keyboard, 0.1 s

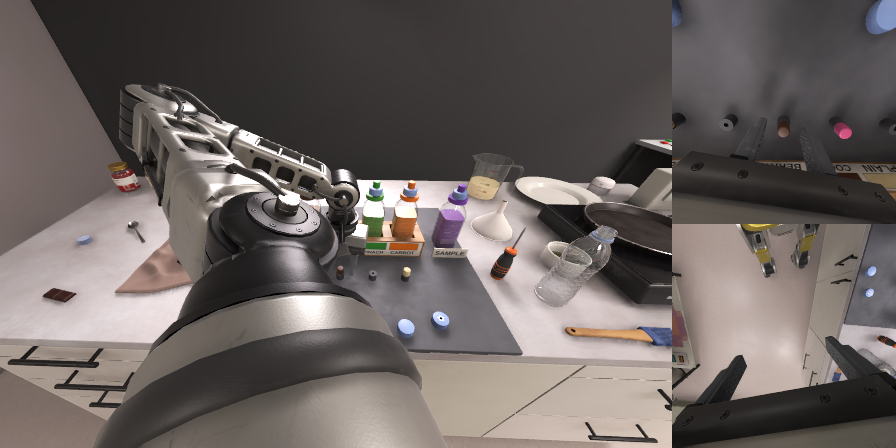R 308 83 -72, 0 100 0, -28 0 96, 110. L 10 417 384, 0 100 0, -97 0 23, 47. Base. Head 74 37. Camera 463, 0 60 80, 100 0 0

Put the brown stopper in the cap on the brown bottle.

-
